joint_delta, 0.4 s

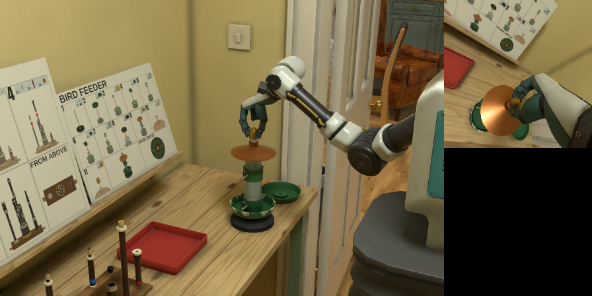R joints 38 28 88 20 -89 8, 576 -425 1055, 0 -1 -100, 98 -20 0, 19, tips 16 29 124, 24 62 125, 6 63 125, -10 41 58, -21 40 53. Torso joints 414. Base. Camera -52 1034 1623, 42 -83 -36, -89 -45 0

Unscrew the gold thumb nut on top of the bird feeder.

R604568324835450014485t500517495i498493498m499492497r500501498l500501498 B500500500
